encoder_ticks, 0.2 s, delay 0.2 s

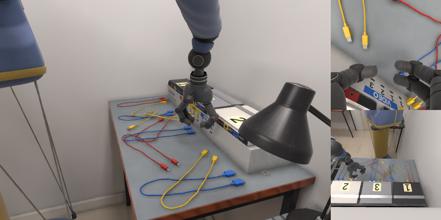R joints 86 85 -107 117 -63 -9 17, 534 -567 93, 10 8 -99, -20 98 6, 30, tips 0 -27 159, 15 25 160, -15 26 160. Torso joints 858. Camera -112 -1038 464, 66 66 -36, 70 -71 -1
3023,3019,826,3381,1326,1942,2245,30,0,-27,159,15,25,160,-15,26,160,858

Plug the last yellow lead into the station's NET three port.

2977,3053,816,3336,1353,1934,2003,30,0,-28,159,15,25,160,-15,25,160,858
